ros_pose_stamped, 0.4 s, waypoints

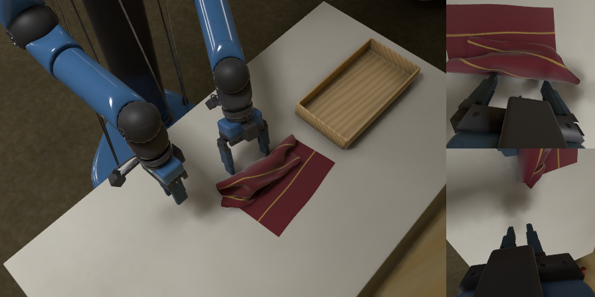R 504 -8 88, 24 10 -97, 88 40 26, 26. L 452 182 29, 44 2 -90, 25 -96 10, 94. Base. Camera 892 -21 924, -47 15 -87, 35 94 -2
right_pose: {position: {x: 0.5045, y: -0.0078, z: 0.0875}, orientation: {x: 0.538, y: 0.833, z: 0.109, w: 0.073}}
right_gripper: {position: 0.0260}
left_pose: {position: {x: 0.4522, y: 0.1824, z: 0.0291}, orientation: {x: 0.965, y: 0.135, z: 0.222, w: 0.023}}
left_gripper: {position: 0.0940}
base: {forward: 0.0000, left: 0.0000, turn_left: 0.000}

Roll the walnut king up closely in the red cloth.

right_pose: {position: {x: 0.5046, y: -0.0078, z: 0.0874}, orientation: {x: 0.538, y: 0.833, z: 0.109, w: 0.073}}
left_pose: {position: {x: 0.5035, y: 0.2019, z: 0.0501}, orientation: {x: 0.943, y: 0.230, z: 0.235, w: 0.049}}
base: {forward: 0.0001, left: 0.0001, turn_left: 0.000}
